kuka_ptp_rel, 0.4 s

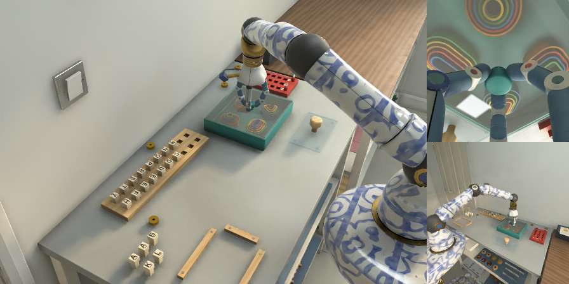R joints 2 61 -49 67 43 70 26, 584 -261 68, -1 -1 -100, 26 -97 0, 22, tips 0 -17 145, 16 10 145, -18 11 145. Torso joints 560. Base. Camera 131 811 864, 37 -68 -64, -87 -49 2

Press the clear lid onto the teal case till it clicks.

PTP_REL {A1 -0.18, A2 -1.04, A3 -0.29, A4 0.02, A5 -0.58, A6 0.81, A7 0.21}
GRIP(7.3)
SET_thumb({thumb_x 0.0, thumb_y -12.5, thumb_z 8.1})
SET_index({index_x 13.5, index_y 8.7, index_z 13.2})
SET_middle({middle_x -14.5, middle_y 8.7, middle_z 12.4})
SET_torso({t1 1.1})
